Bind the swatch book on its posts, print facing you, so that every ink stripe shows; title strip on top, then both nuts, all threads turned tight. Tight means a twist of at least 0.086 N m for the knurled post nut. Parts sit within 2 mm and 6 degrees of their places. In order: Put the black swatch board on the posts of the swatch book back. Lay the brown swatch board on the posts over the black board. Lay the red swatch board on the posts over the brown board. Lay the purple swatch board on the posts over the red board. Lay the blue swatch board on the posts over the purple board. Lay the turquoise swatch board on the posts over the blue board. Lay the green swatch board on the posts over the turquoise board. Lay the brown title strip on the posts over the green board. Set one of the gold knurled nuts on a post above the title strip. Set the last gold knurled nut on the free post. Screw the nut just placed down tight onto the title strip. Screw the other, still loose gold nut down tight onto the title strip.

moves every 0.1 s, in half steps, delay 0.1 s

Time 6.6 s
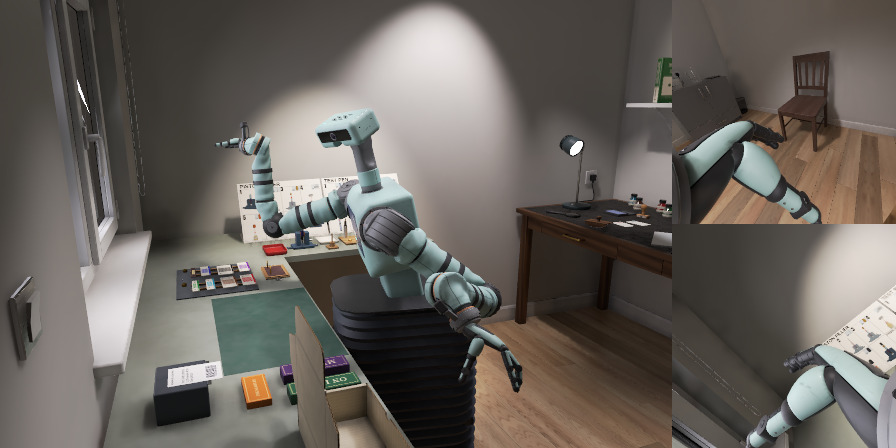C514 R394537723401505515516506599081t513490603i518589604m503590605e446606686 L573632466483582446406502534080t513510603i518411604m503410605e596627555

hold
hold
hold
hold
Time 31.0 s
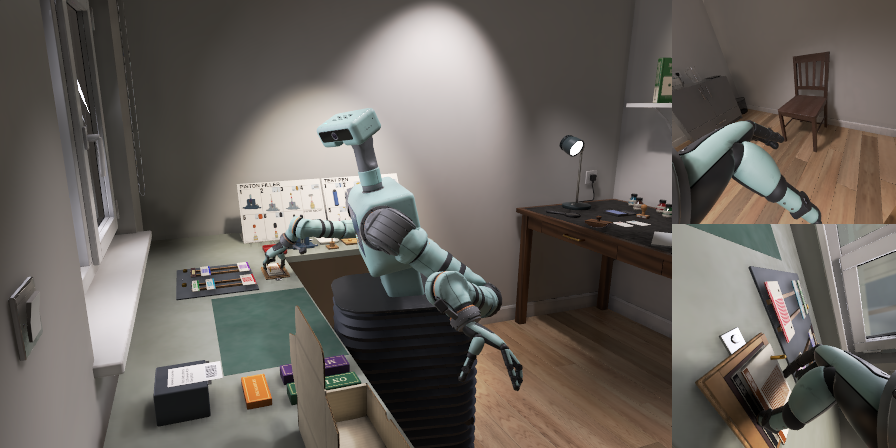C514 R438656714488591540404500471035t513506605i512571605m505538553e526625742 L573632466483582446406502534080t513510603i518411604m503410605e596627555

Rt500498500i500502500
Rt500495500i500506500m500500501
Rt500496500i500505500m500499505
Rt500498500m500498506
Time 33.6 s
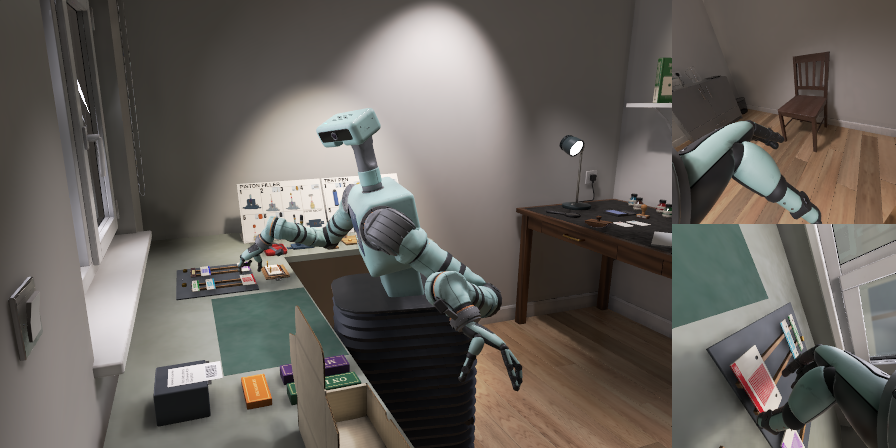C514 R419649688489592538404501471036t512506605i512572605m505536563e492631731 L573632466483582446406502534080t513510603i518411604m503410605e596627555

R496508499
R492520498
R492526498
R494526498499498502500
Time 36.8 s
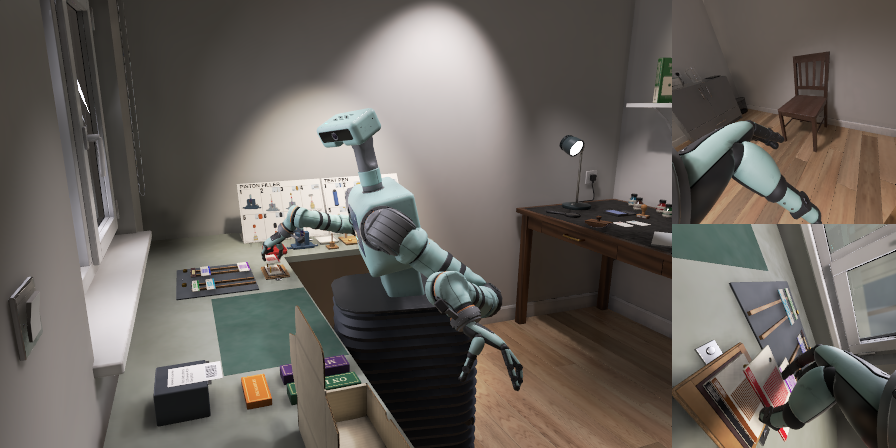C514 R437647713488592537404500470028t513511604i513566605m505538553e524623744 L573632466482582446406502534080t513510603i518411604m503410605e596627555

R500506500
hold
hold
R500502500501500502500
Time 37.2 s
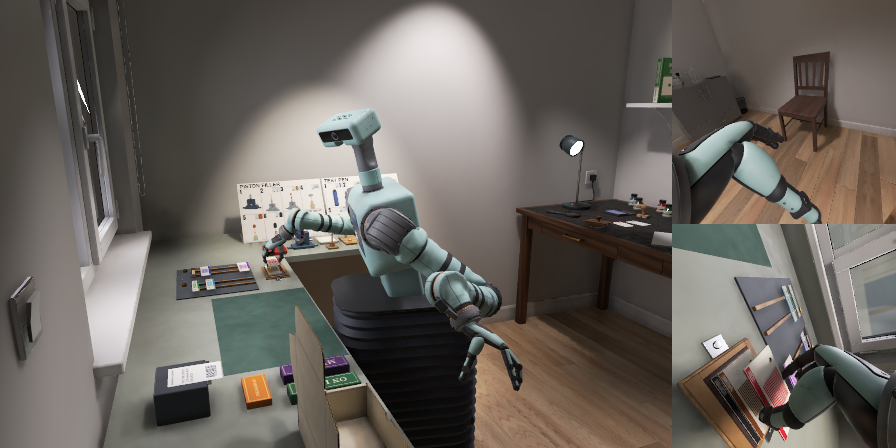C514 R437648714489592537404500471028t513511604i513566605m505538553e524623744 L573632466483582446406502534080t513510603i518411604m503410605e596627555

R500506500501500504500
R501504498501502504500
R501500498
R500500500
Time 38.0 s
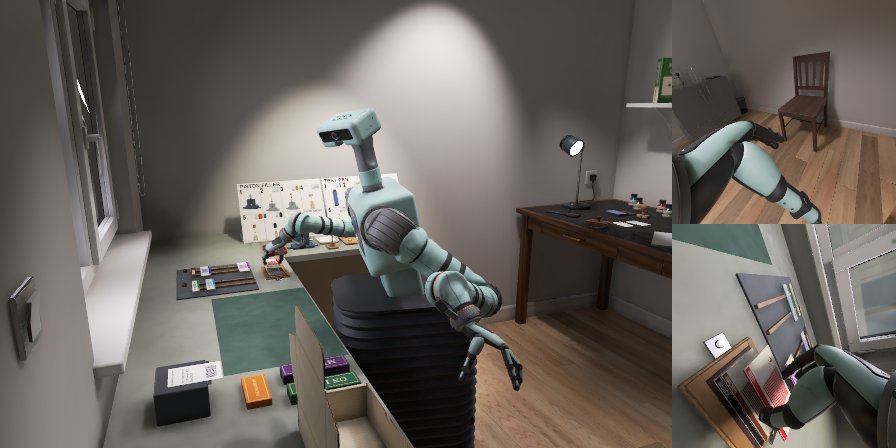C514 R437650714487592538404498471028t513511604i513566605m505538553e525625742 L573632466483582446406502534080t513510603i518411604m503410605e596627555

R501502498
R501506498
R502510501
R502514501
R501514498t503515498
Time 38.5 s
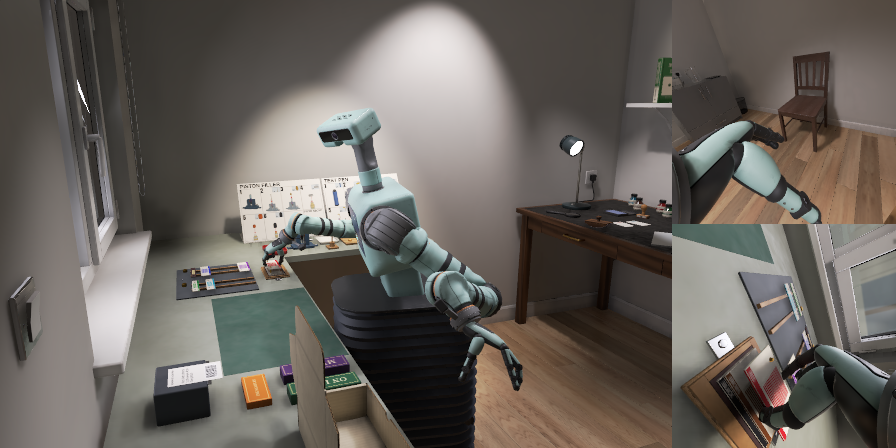C514 R437652714487592538404498471028t513511604i513566605m505538553e526626742 L573632466483582446406502534080t513510603i518411604m503410605e596627555

R501510498t502511499i500489498
Rt500504500i500496500
Rt499500500i500501500
Rt499499500i501501500
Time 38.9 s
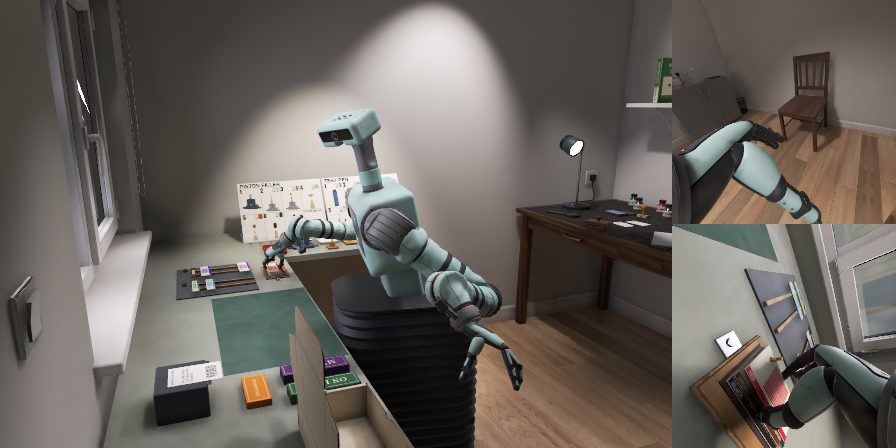C514 R437655713487592538404498471029t513510604i513566605m505538553e527627741 L573632466483582446406502534080t513510603i518411604m503410605e596627555

Rt500498500i501502500
Rt500498500i500502500
Rt500495500i500505500m500500501
Rt500497500m500499505
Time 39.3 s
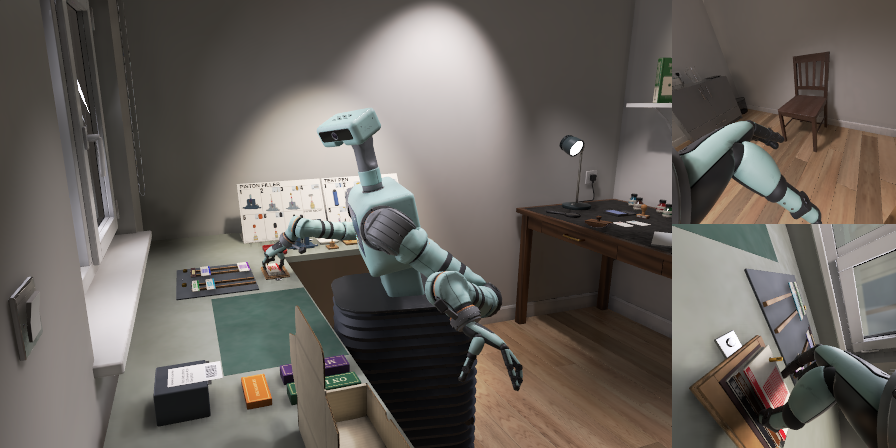C514 R437655713487592538404498471033t513508605i513569606m505538553e527627741 L573632466483582446406502534080t513510603i518411604m503410605e596627555

Rm500498506
Rm500499506
Rm500500505
hold
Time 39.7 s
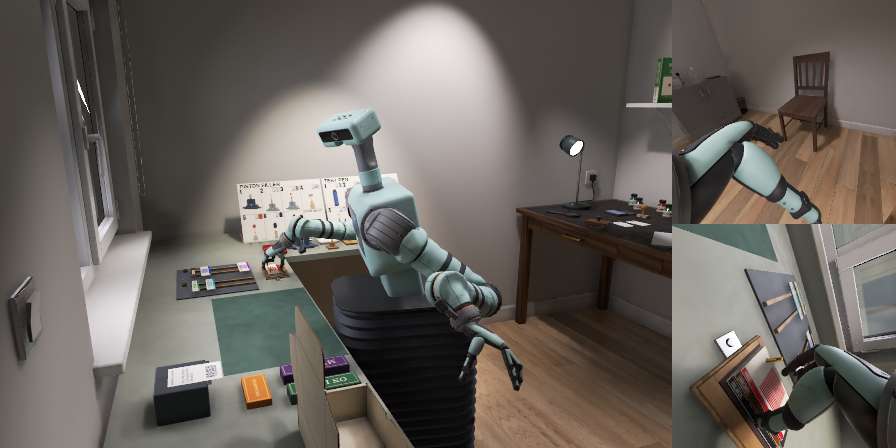C514 R437655713487592538404498471037t513505605i513573605m505536559e527627741 L573632466483582446406502534080t513510603i518411604m503410605e596627555

hold
Rm500500501
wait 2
R502484501
R499468502t500503500i500497500
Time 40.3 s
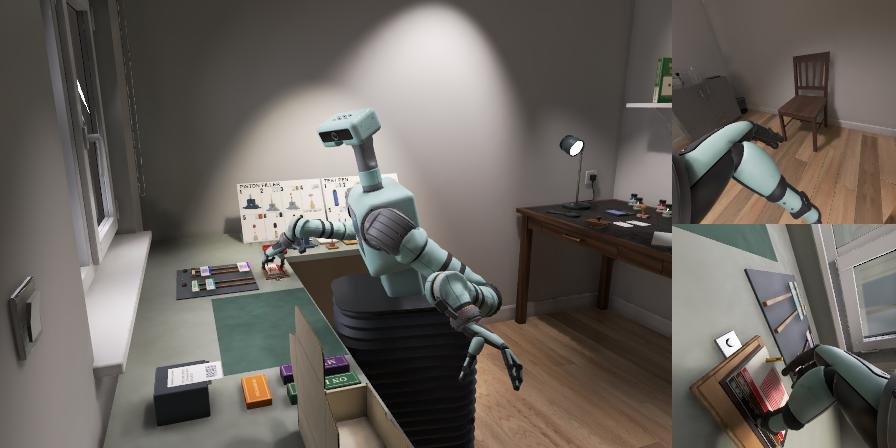C514 R437655713487592538404498471037t513505604i513573605m505536562e527627741 L573632466483582446406502534080t513510603i518411604m503410605e596627555

R488458505500498500500t500502500i500498500
R474456509t500507500i500493500m500500499
R453472520501500498500t499500500i499500500m500500501
R432488528502500499500t500505500i500495500m500501500
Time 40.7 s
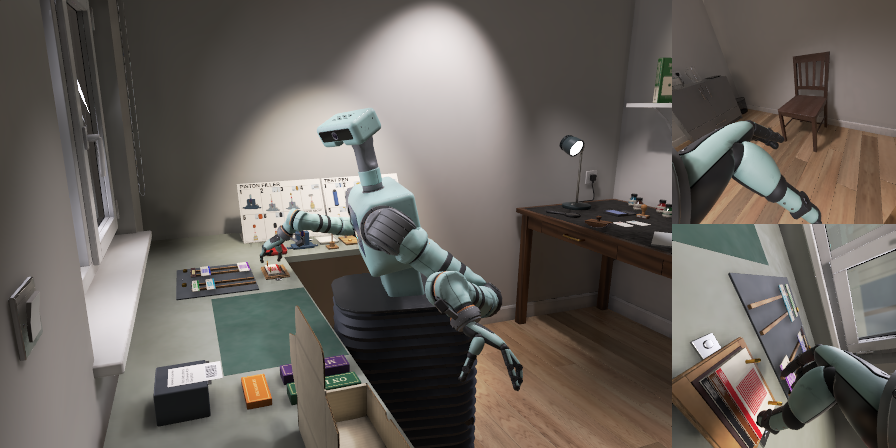C514 R434647714486592538404498471033t513508605i513570605m505536562e522623744 L573632466483582446406502534080t513510603i518411604m503410605e596627555

R424498532t500499500i500501500m500500501
R427504531
R436508525502500501500t500499500e454508487
R448510520e463510485
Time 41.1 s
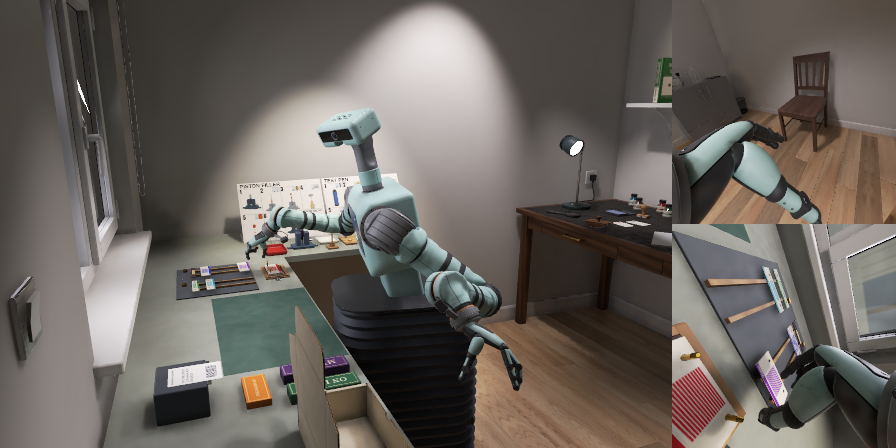C514 R416647722488591539404500471031t513509605i513569606m505536563e507622743 L573632467483582446406502534080t513510603i518411604m503410605e596627555

R463508514502498501500e474506488
R476506510e483504493
R488502505
hold
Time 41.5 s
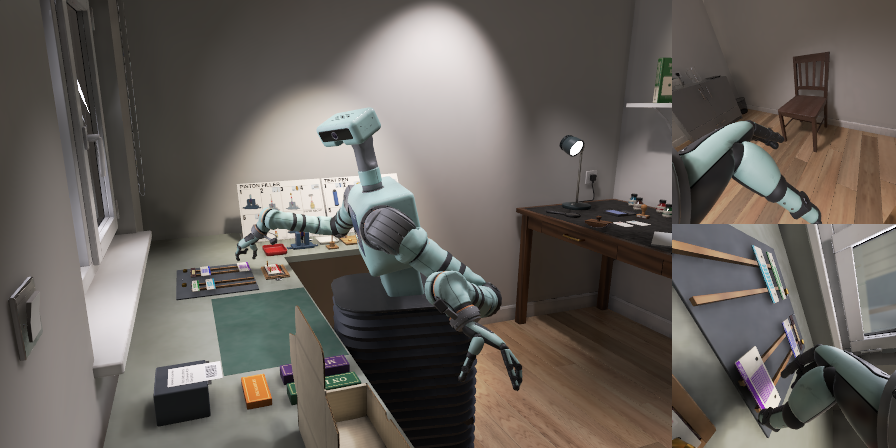C514 R408649725488591540405500470031t513509605i513569605m505536563e502623741 L573632466483582446406502534080t513510603i518411604m503410605e596627555

hold
hold
R496508499
R492520498
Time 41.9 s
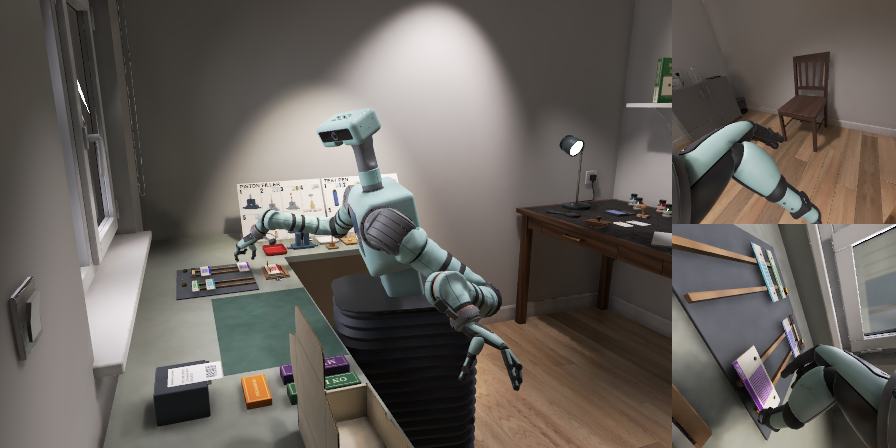C514 R408650725487591540405500470031t513509605i513569605m505536563e502623741 L573632466483582446406502534080t513510603i518411604m503410605e596627555

R493526496
R495526496
R499518498
R501508498
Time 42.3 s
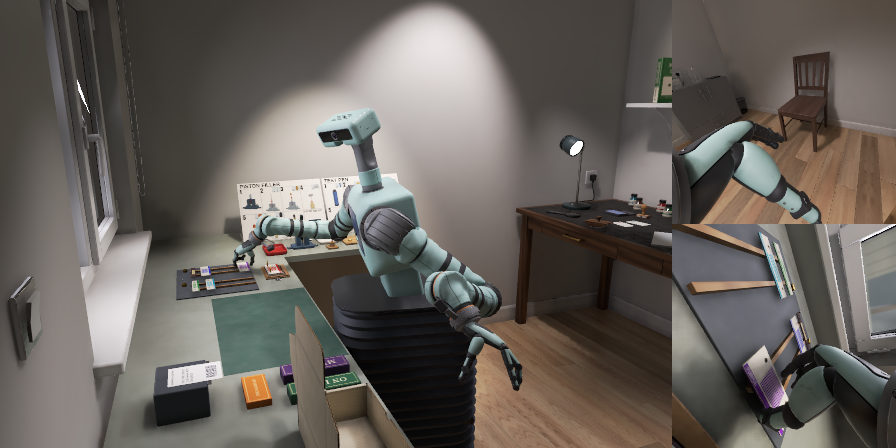C514 R406656725488591540405500470031t513509605i513569605m505536563e502625739 L573632466483582446406502534080t513510603i518411604m503410605e596627555

hold
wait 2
Rt500505500i500495500
hold
Rt500505500i500495500
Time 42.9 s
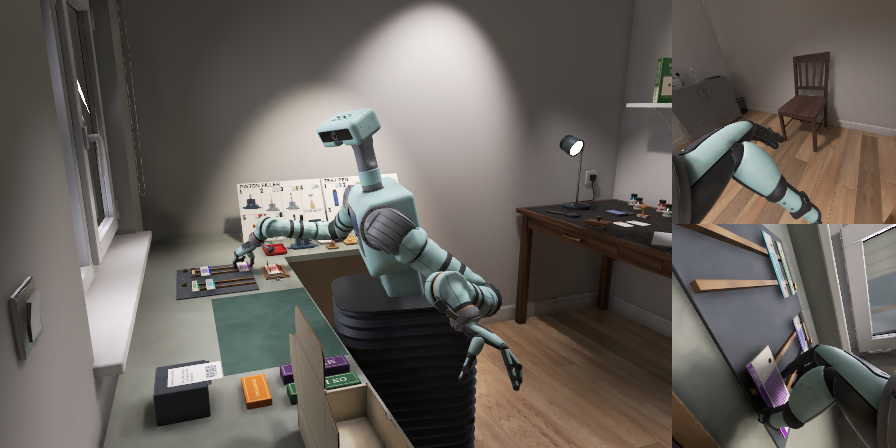C514 R406657725488591540405500470028t513511605i513567606m505536563e502626739 L573632466483582446406502534080t513510603i518411604m503410605e596627555

Rt500504500i500495500
Rm500500499
Rt500508499i500491499m500500498
Rt501514497i501487497m500500497
Rm500500497
R502494499t501516497i502485497m500500497
R502486499m500500497
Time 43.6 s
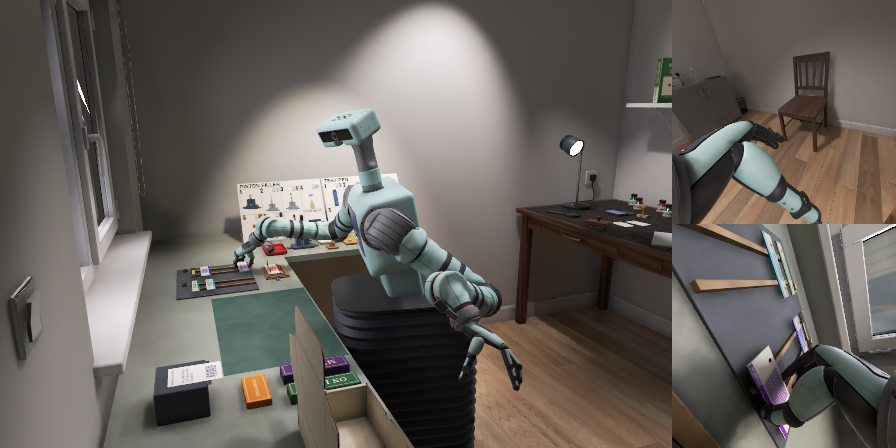C514 R406657725488591540405500470023t513514604i513564605m505536560e502626739 L573632466483582446406502534080t513510603i518411604m503410605e596627555

R504470499
R507454498m500500497
R523446492
R551446481
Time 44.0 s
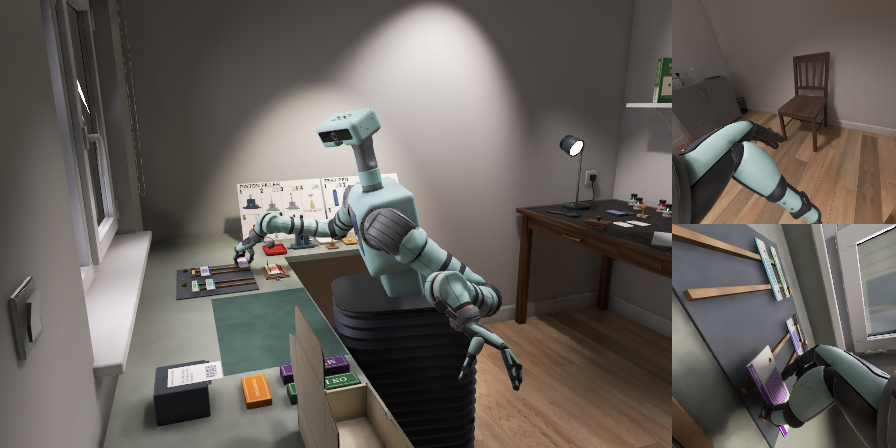C514 R407651724487591540405500470023t513514604i513564605m505536557e501624740 L573632466483582446406502534080t513510603i518411604m503410605e596627555

R574460474m500500498
R586482469e557498512
R587496467
R579500471501502498500m500501499
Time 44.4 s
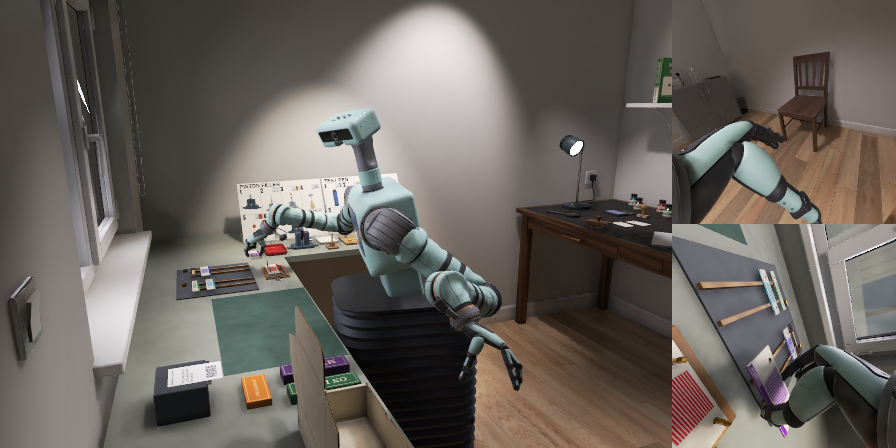C514 R421643719487591540405499470023t513514604i513564605m505536554e511621744 L573631466483582446406502534080t513510603i518411604m503410605e596627555

R565506477
R547518482
R528522489
R512516495
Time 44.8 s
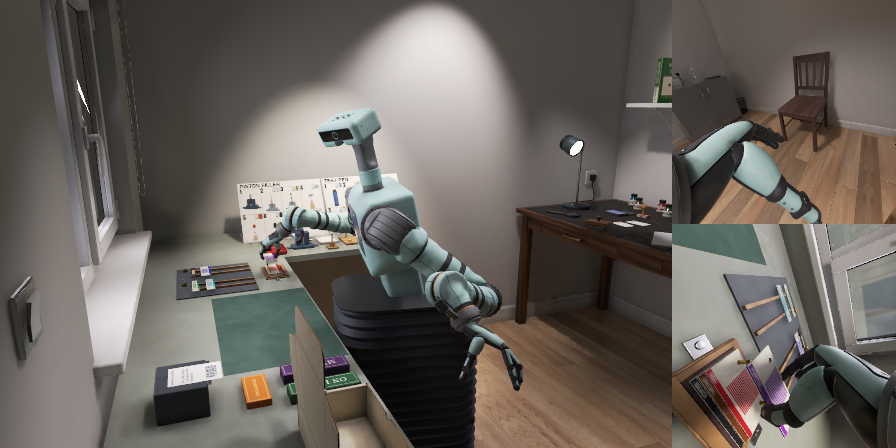C514 R435646714487591540404500471023t513514604i513564605m505537553e521622744 L573632466483582446406502534080t513510603i518411604m503410605e596627555

R504510499
hold
R500498500
hold
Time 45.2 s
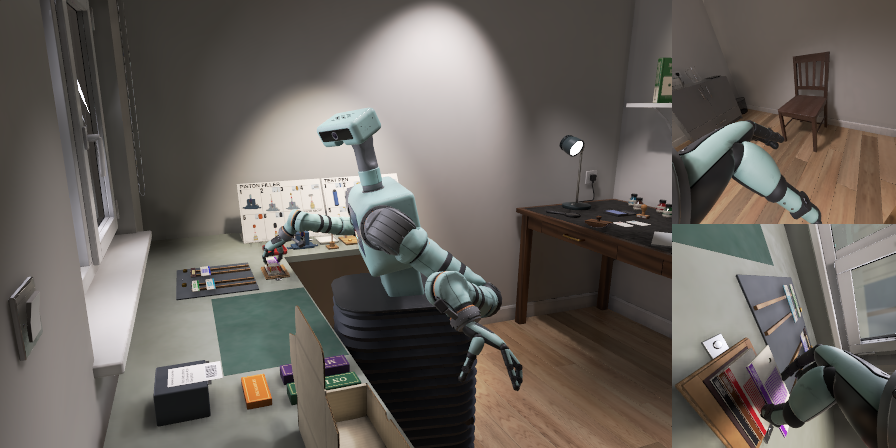C514 R437649713488591540404500471023t513514604i513564605m505537553e523623744 L573632466483582446406502534080t513510603i518411604m503410605e596627555

hold
R499500502499500502500
R498504501500500506500
hold
R500500500
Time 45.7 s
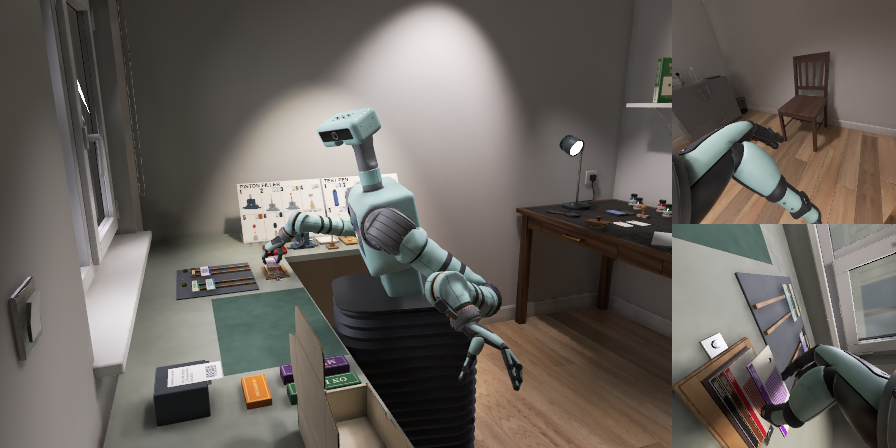C514 R436649713485590540404498471023t513514604i513564605m505537553e524624743 L573632466483582446406502534080t513510603i518411604m503410605e596627555

R502502501
R502504501
hold
hold
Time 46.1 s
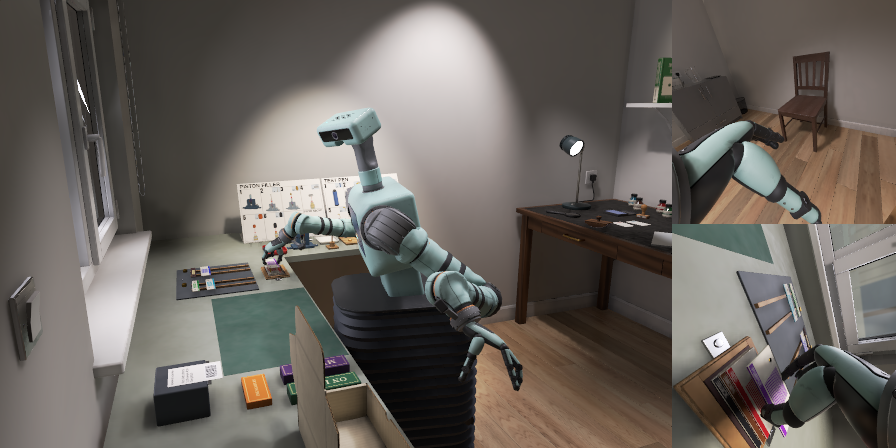C514 R436650714485590540404498471023t513514604i513564605m505537553e525625743 L573632466483582446406502534080t513510603i518411604m503410605e596627555

hold
R501500498
R501504498
R501508498
R502512499
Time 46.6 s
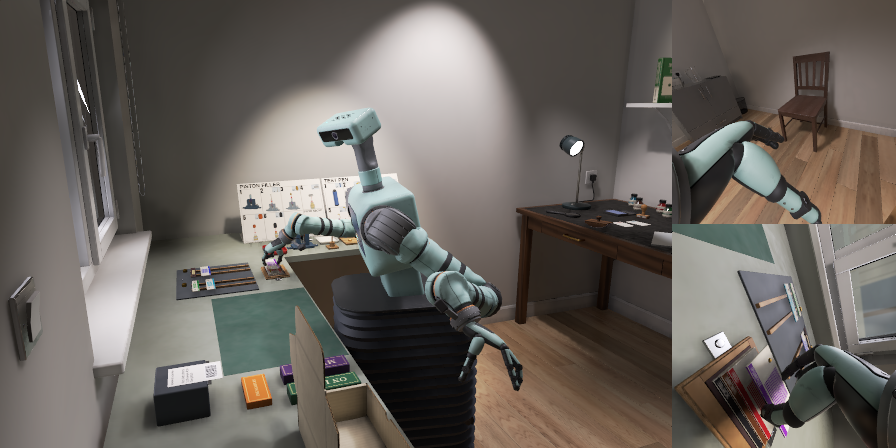C514 R436651713485590540404498471023t513514604i513564605m505537553e525625742 L573632466483582446406502534080t513510603i518411604m503410605e596627555

R502512501
R500508500t501511498i501489498
Rt500504500i500496500
Rt500499500i500501500
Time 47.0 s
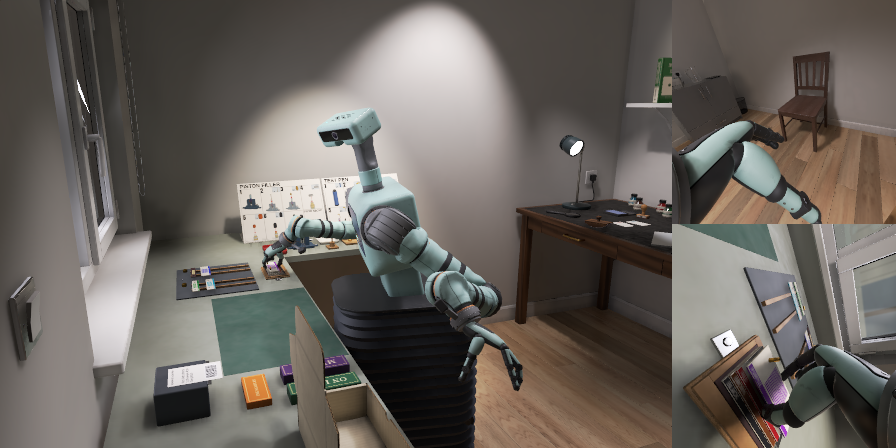C514 R436654713485590540404498471024t513514604i513564605m505537553e526627741 L573632466483582446406502534080t513510603i518411604m503410605e596627555

Rt500499500i500501500
Rt500498500i500502500
Rt500498500i500502500
Rt500495500i500505500m500500501
Rt500497500i500504500m500499505
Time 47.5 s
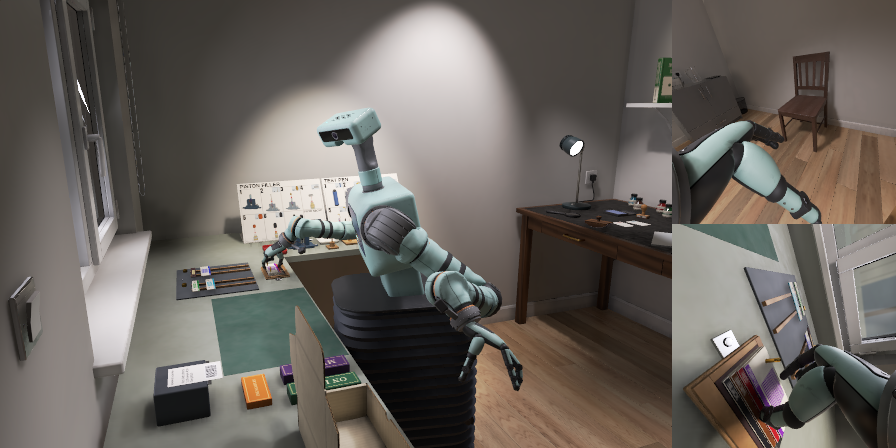C514 R436654713485590540404498471028t513511604i513567606m505537553e526627741 L573632466483582446406502534080t513510603i518411604m503410605e596627555

Rm500499506
Rm500499506
Rm500500505
hold
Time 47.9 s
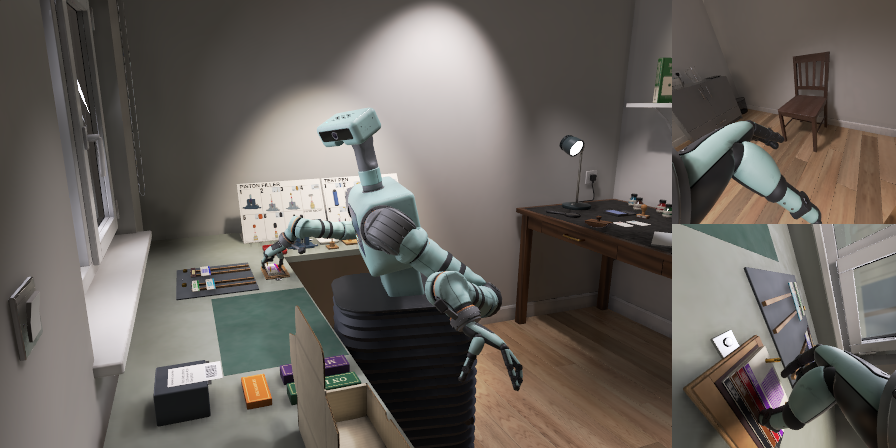C514 R436654713485590540404498471032t512509604i513570606m505536560e526627741 L573632466483582446406502534080t513510603i518411604m503410605e596627555

hold
hold
R502480501
R498464499t500503500i500498500
R477458500
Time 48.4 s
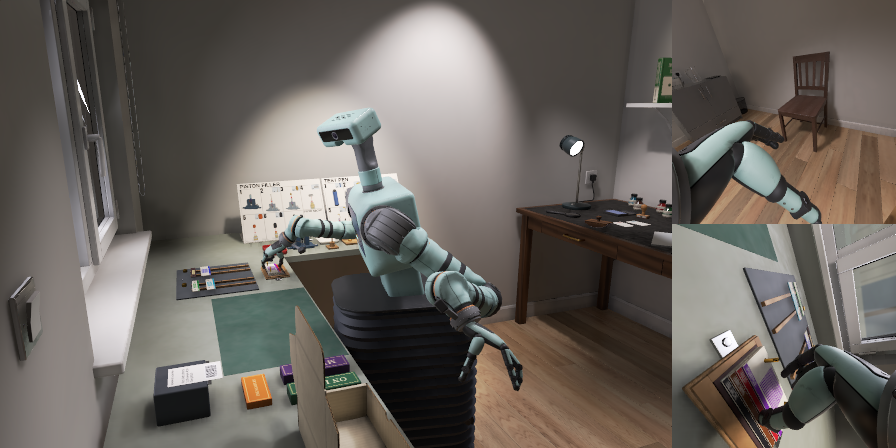C514 R436653713485590540404498471032t512509604i513570606m505536562e525626742 L573632466483582446406502534080t513510603i518411604m503410605e596627555

R452460501t500508500i500493500m500500499
R425476501502500499500t500501500i499500500m500500501e420500496
R404492499t500505499i500495499m500500499
R398498500502500501500t500498500i500501500m500500501
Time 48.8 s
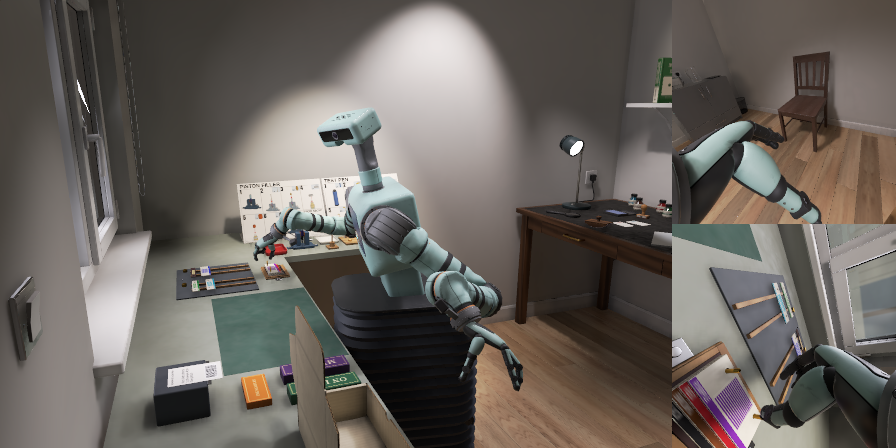C514 R423646714486590541404499471025t513513604i513566606m505536562e507624742 L573632466482582446406502534080t513510603i518411604m503410605e596627555

R398498500
R398498500503498503500
R398496500t500499500
R400498500502500501500
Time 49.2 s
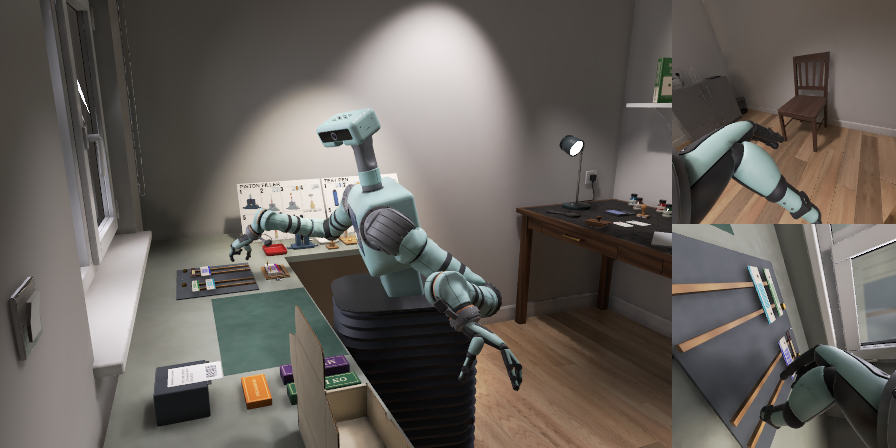C514 R403646714486589543404499471026t512512604i513566606m505536563e493624737 L573632466483582446406502534080t513510603i518411604m503410605e596627555

R404502501502500501500
R417506499
R432508499503498503500
R450508500
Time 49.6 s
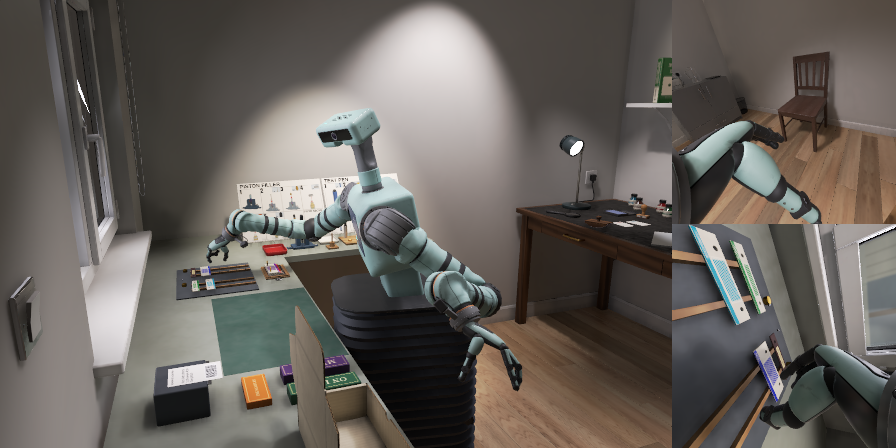C514 R379648714487589544404501471027t512512604i513566606m505536563e473621725 L573632466483582446406502534080t513510603i518411604m503410605e596627555

R467508499
R484506499501500502500
hold
hold
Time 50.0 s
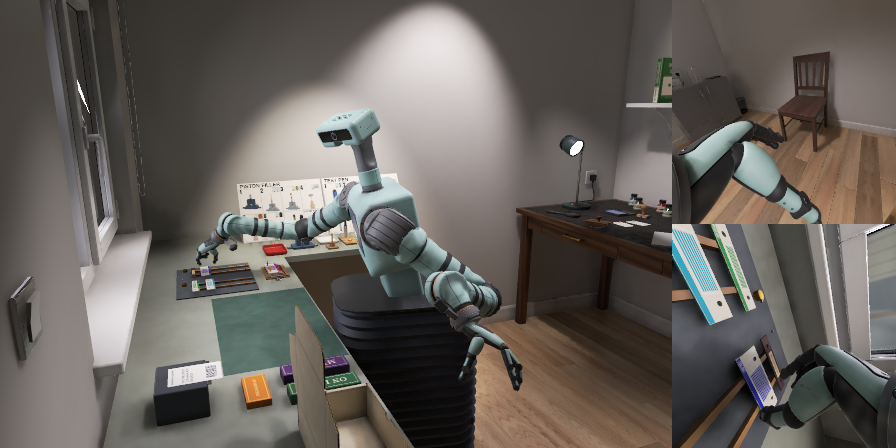C514 R373649714486588545404500470027t512512604i513566606m505536563e470621722 L573632466483582446406502534080t513510603i518411604m503410605e596627555

hold
R497508497
R493520496
R494526498
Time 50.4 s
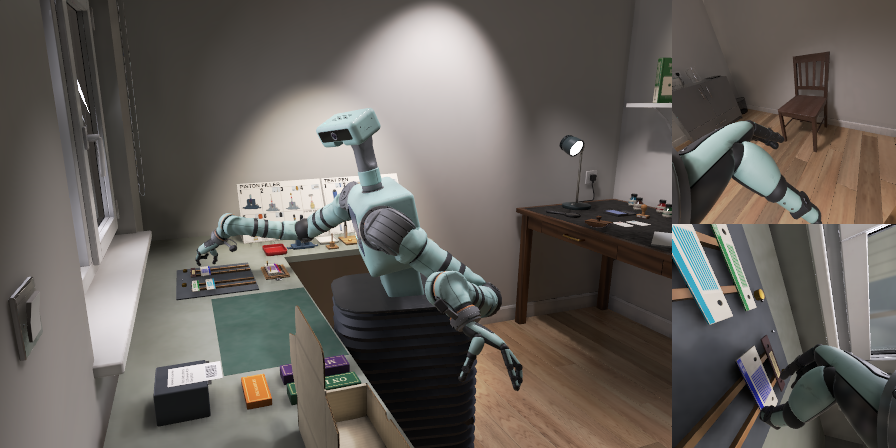C514 R372651714486588545404500470027t512512604i513566606m505536563e470621722 L573632466483582446406502534080t513510603i518411604m503410605e596627555

R496526499
R499518498
R501508498
hold
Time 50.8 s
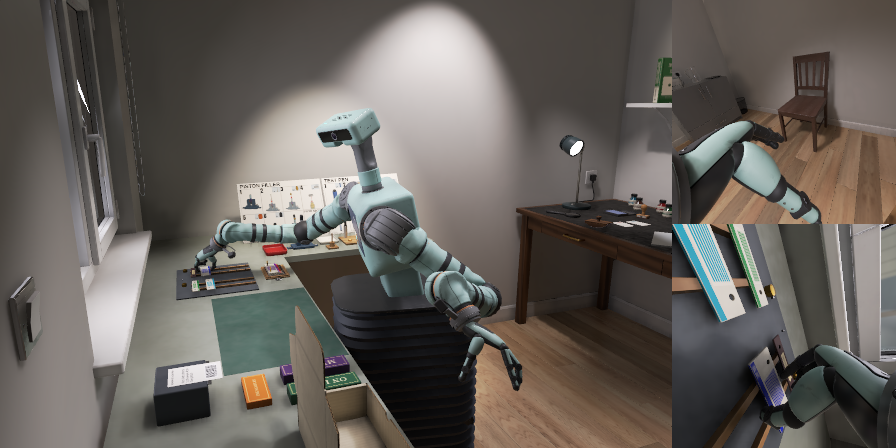C514 R371657713486588545404500470027t512512604i513566606m505536563e469623720 L573632466483582446406502534080t513510603i518411604m503410605e596627555

R502498501
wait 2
Rt500503500i500497500
Rt500505500i500495500
Rt500505500i500494500
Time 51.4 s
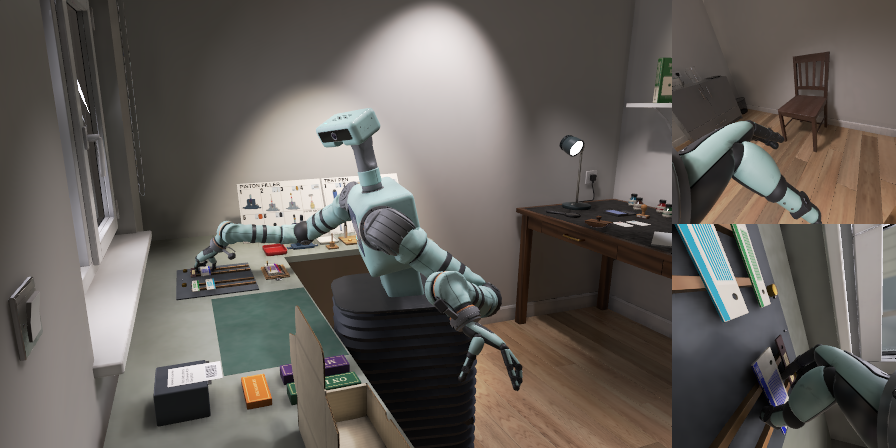C514 R371657713486588545405500470025t513513604i513565606m505536563e470623720 L573632466483582446406502534080t513510603i518411604m503410605e596627555

Rt500505500i500494500
Rt500499500i500498500
Rt500505499i500494498m500500499
Rt501510498i501489497m500500497
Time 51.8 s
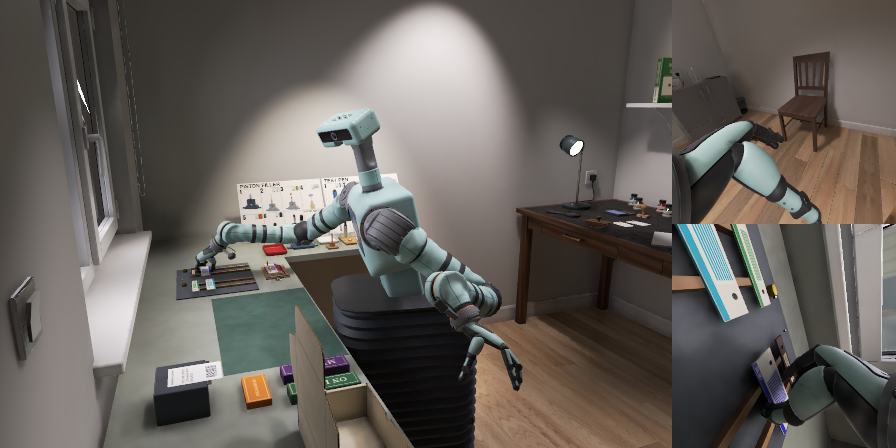C514 R371657713486588545405500470021t512515605i513562606m505536563e470623720 L573632466483582446406502534080t513510603i518411604m503410605e596627555

Rt501515497i501486497
R502494501m500500497
R502488501i502487497m500500497
R502480501
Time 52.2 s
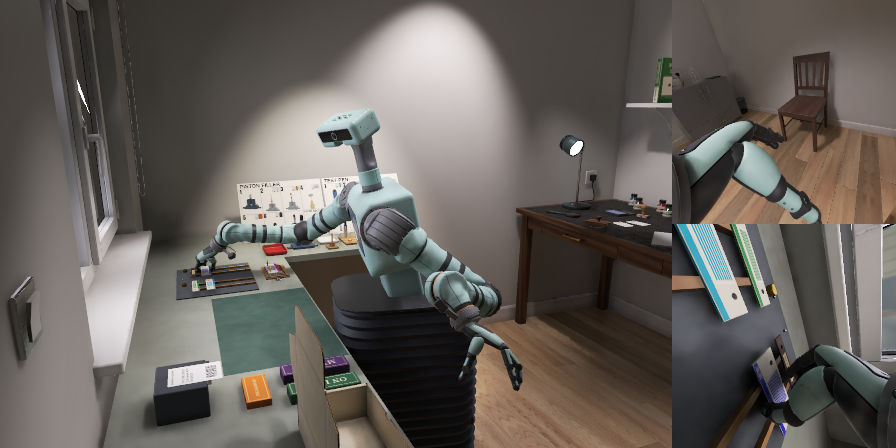C514 R371657714486588545404500470019t513517604i512560605m505536559e470623720 L573632466483582446406502534080t513510603i518411604m503410605e596627555

R504462499m500500497
R513448499
R540446499
R569452499m500500498
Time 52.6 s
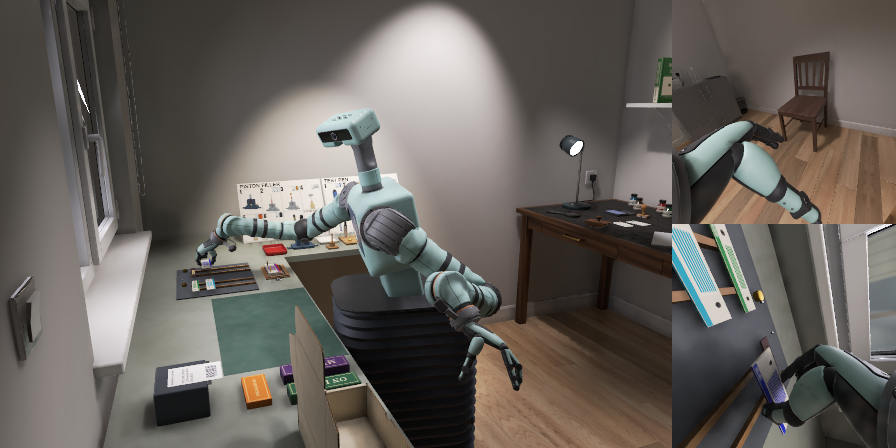C514 R373648713486588545405500470019t512516604i513560605m505536556e470621722 L573632466483582446406502534080t513510603i518411604m503410605e596627555

R587470500
R596488501
R598498499m500501498
R598500499
